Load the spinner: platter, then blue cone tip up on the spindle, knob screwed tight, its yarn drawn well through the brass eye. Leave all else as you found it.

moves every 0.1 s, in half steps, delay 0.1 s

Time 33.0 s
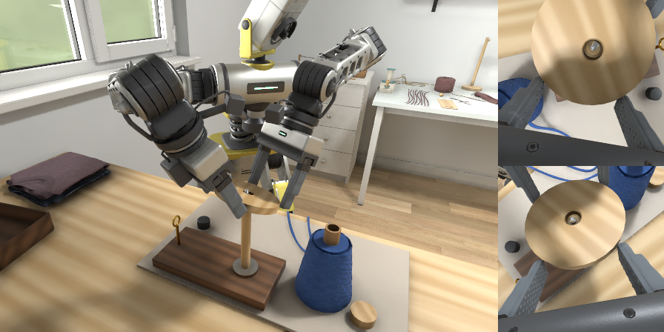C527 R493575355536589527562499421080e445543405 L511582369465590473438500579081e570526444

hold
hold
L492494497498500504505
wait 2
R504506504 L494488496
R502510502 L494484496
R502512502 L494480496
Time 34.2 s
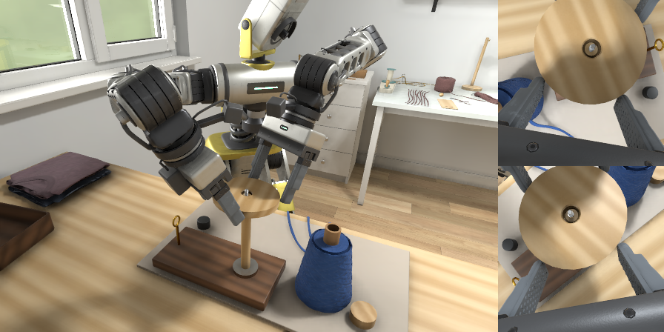C527 R492578355535589527562500421080e444544404 L511579370465590473438499579080e570525445

R506534506 L492528497e498504498
R506554506 L492550497
R508570505502496498500 L492568497498498502500
R508582503 L492582495498496502500
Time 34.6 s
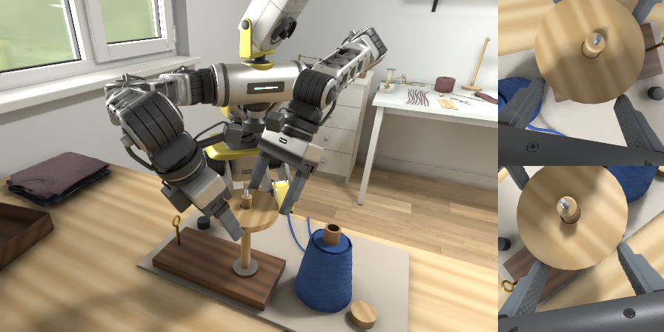C527 R492589355535589527562500421080e442550404 L511589370465590473438499578080e570528443

R508586503502494500500e500534500 L492584497
R506586506e500532498 L492584497496496502500
R506582506502496498500 L492580497
R506566506 L492566495496498502507
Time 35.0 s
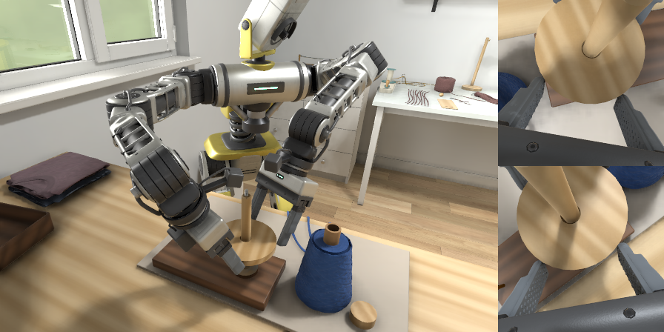C527 R492605354534590528563500423080e441555404 L511605370465590472436499577080e571534441

R506554504 L492552495
R506542506 L492538495498498502500
R506534506500498500520 L492530495498498502520
R506520506 L492518495
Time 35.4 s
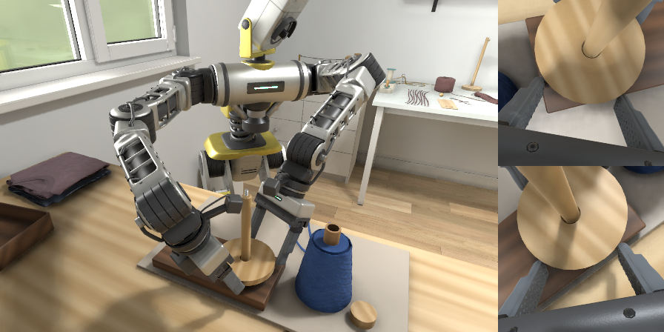C527 R492616354535589528564500423079e442561404 L510616370465589471436499577094e570540439

hold
hold
hold
hold
R491476491502500500500 L511476507e509474507
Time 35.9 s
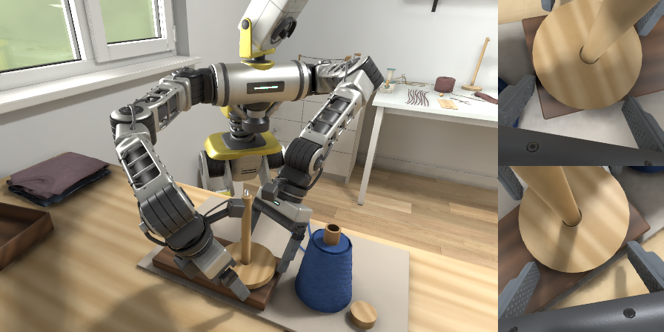C527 R493617355534589529564500424100e442562404 L510617369465589471436499576100e569541439

R481450485502500500497 L521448516496502500497
R469424490500498500500 L530424524489504509500
R460416501498496502490 L532414532483508519493
R456414523496494504500e445452516 L539410537482508523500
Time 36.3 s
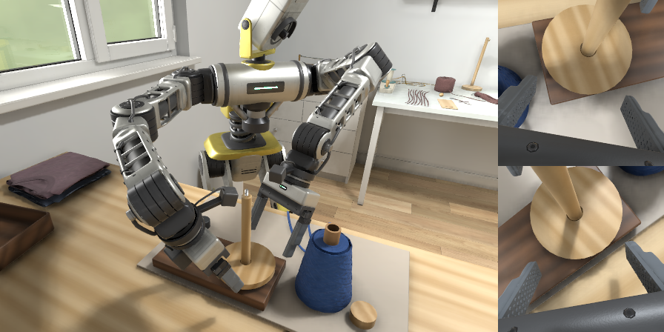C527 R489608353534589530565500424097e443558403 L514608372462587468436501577097e576533442

R455422547494492506490 L541412541484508523491e597460557
R455436570494490506500 L545420541486508521500e590476555
R460452581493488509491 L548432530487506519493e586496552
R469478593489484511500 L555450508489506519500
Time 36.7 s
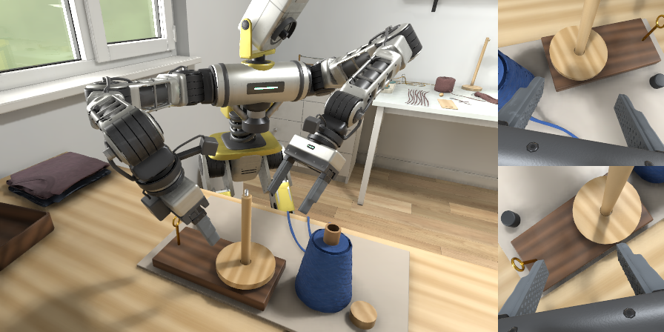C527 R480591362529592528569500428079e428549409 L523589381447574460441501581081e597524454

R477502600487480513496 L559462484489506517496
R487530597485478513500 L563482457489506517500
R497548590483476513496 L562494439489504515497
R502562584481474513500 L559506431491504515500
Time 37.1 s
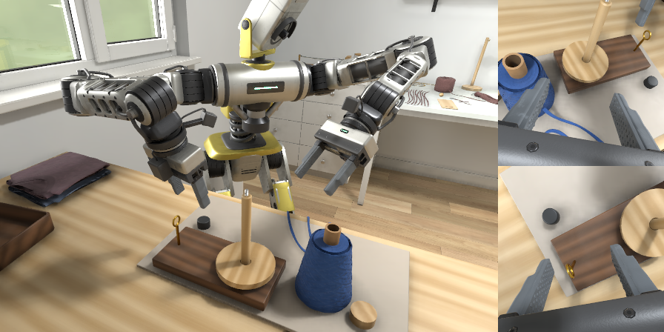C527 R475591382517596521578500438066e412549418 L535580378436563456444501583070e611534460

R504568578481474513500 L549508430491504513500
R505566562481476511500 L536512439493504511500
R503558546483478509500 L520512450495502508500
R502544526486482507500 L508512467496500506500
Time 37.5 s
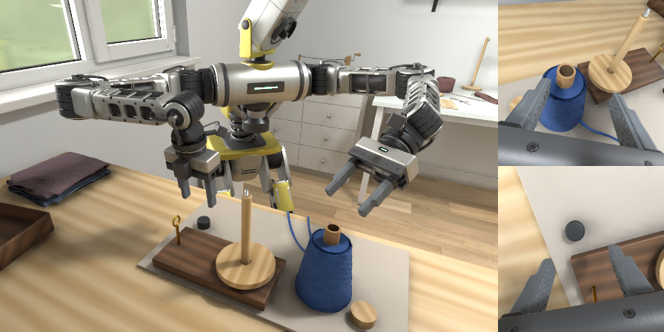C527 R475606400504600507589500455062e406553423 L546583363428553455447500585067e610551454

R501530512490488505500 L499508482496500504497
R500516504494494502500 L497504492
hold
hold
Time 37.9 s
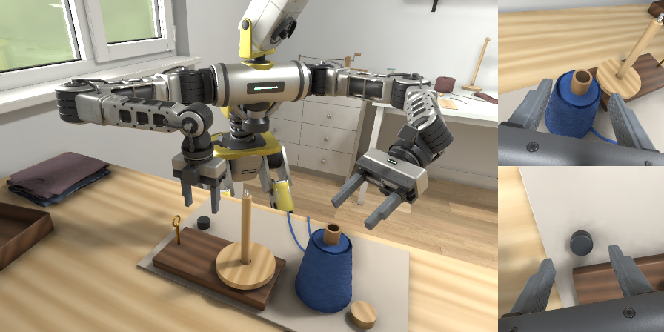C527 R476612402500600500592500462062e406554423 L547584359427550454447500585064e609554453

hold
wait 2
R500518500 L485510491
R500536502 L471520482
R500546502 L462528479
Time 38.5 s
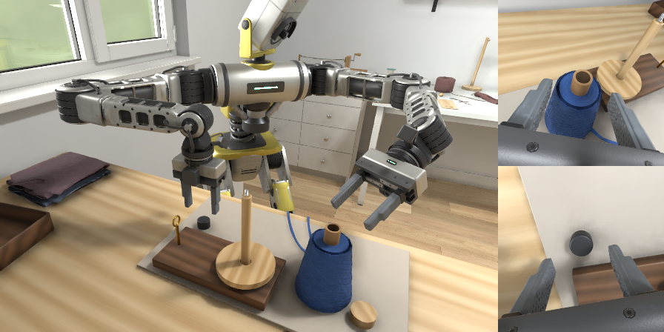C527 R476613402500600500592500462062e406555423 L546585358427550454447501585064e608554452

R502544500 L462526479
R502538500 L469522482
R500528500 L477516486
R500514500 L487510493
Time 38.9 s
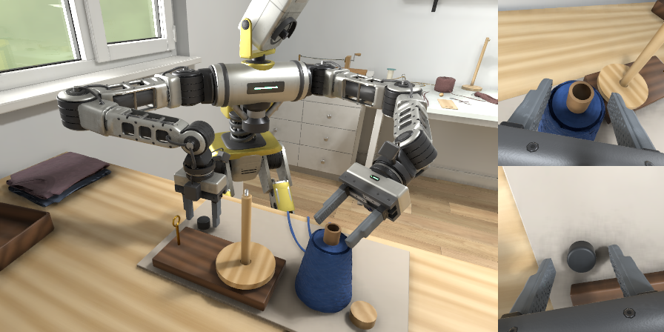C527 R476622402500600501592500462062e407558422 L538590354427551454447500585064e601557447

R500504500e502494498
hold
R500500500500500500460 L500498500500500500460
R500500500500500500460 L500500500500500500460
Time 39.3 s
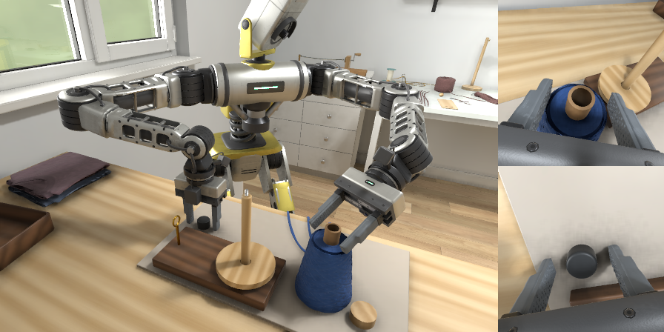C527 R476624402500600500592500462062e407558422 L536591353427551454447500585064e600558446

R500500500500500500460 L500500500500500500460
R500500500500500500490 L500500500500500500490
R500500500500500500490 L500500500500500500491
R500500500500500500490 L500500500500500500490
L500500500500500500490
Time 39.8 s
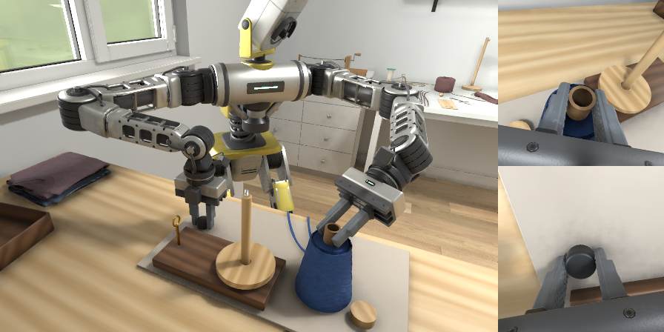C527 R476624402500600500592500462031e407558422 L536591353427551454447500585026e599558446

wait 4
R500478502498496502500 L500476502
R502456502498490502500 L500448502
R502436502500486500500 L498412502
R502430502500482500500 L494396502500502500500
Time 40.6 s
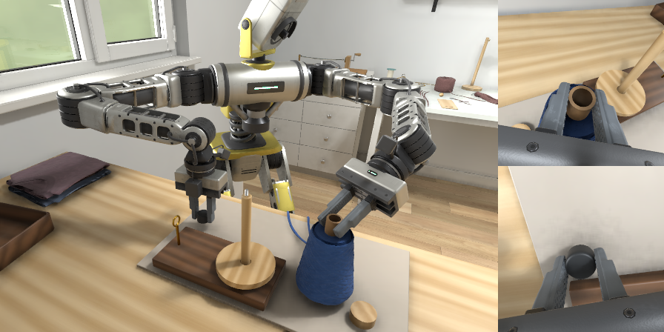C527 R476618403499600500594500466031e407556422 L536585353427551454447500585026e600555447

R502434502500480500500 L488388505
R504444504500478500500 L484390507
R506460504500478500500 L481390509498502502500
R508476505500476500500 L477390512
